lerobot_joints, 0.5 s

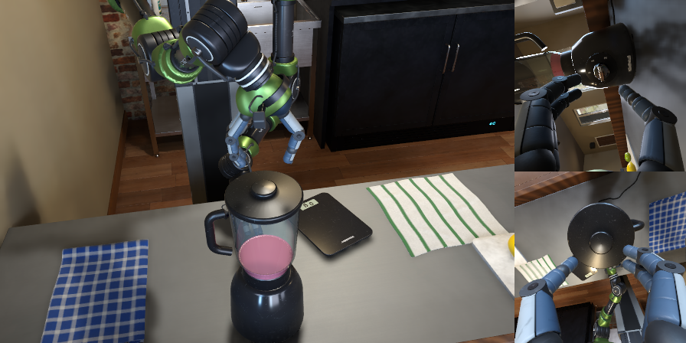R joints -18 68 53 35 -98 130, 737 54 448, 0 -1 -100, -17 -99 1, 65, tips 0 -42 145, 12 40 146, -12 40 146. L joints -35 -6 87 -45 -54 44, 574 53 92, 100 0 -6, -5 31 -95, 53, tips 0 36 146, 12 -34 146, -12 -34 146. Torso joints 816. Camera 1385 -51 892, -80 11 -59, 16 99 -3
{"right_j1.pos": -17.9, "right_j2.pos": 67.5, "right_j3.pos": 53.5, "right_j4.pos": 34.5, "right_j5.pos": -98.3, "right_j6.pos": 129.8, "right_grip.pos": 52, "right_thumb_x.pos": 0.0, "right_thumb_y.pos": -41.8, "right_thumb_z.pos": 145.4, "right_index_x.pos": 11.5, "right_index_y.pos": 40.5, "right_index_z.pos": 146.4, "right_middle_x.pos": -11.5, "right_middle_y.pos": 40.5, "right_middle_z.pos": 146.4, "left_j1.pos": -34.8, "left_j2.pos": -6.0, "left_j3.pos": 87.4, "left_j4.pos": -45.3, "left_j5.pos": -54.5, "left_j6.pos": 44.0, "left_grip.pos": 42, "left_thumb_x.pos": 0.0, "left_thumb_y.pos": 36.0, "left_thumb_z.pos": 145.6, "left_index_x.pos": 11.5, "left_index_y.pos": -34.5, "left_index_z.pos": 146.2, "left_middle_x.pos": -11.5, "left_middle_y.pos": -34.5, "left_middle_z.pos": 146.2, "t1.pos": 815.8}

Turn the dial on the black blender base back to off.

{"right_j1.pos": -17.9, "right_j2.pos": 67.6, "right_j3.pos": 53.4, "right_j4.pos": 34.5, "right_j5.pos": -98.2, "right_j6.pos": 129.8, "right_grip.pos": 52, "right_thumb_x.pos": 0.0, "right_thumb_y.pos": -42.0, "right_thumb_z.pos": 145.4, "right_index_x.pos": 11.5, "right_index_y.pos": 41.4, "right_index_z.pos": 146.4, "right_middle_x.pos": -11.5, "right_middle_y.pos": 41.4, "right_middle_z.pos": 146.4, "left_j1.pos": -31.3, "left_j2.pos": 0.1, "left_j3.pos": 80.3, "left_j4.pos": -44.7, "left_j5.pos": -51.3, "left_j6.pos": 42.0, "left_grip.pos": 42, "left_thumb_x.pos": 0.0, "left_thumb_y.pos": 36.1, "left_thumb_z.pos": 144.8, "left_index_x.pos": 11.5, "left_index_y.pos": -34.8, "left_index_z.pos": 146.3, "left_middle_x.pos": -11.5, "left_middle_y.pos": -34.8, "left_middle_z.pos": 146.3, "t1.pos": 815.8}
